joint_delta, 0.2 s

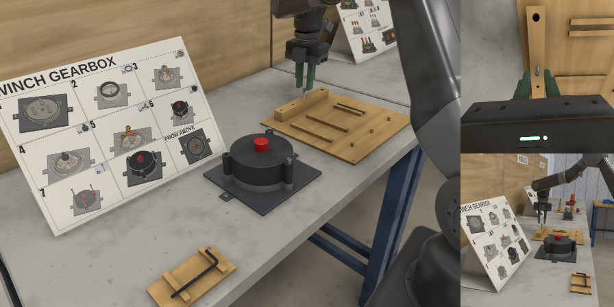R joints 28 50 58 0 72 -116, 580 -354 75, 0 0 -100, -100 3 0, 24. Torso joints 470. Camera 85 465 464, 59 -59 -55, -73 -68 -6

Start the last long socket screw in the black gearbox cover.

R500504504500491500500
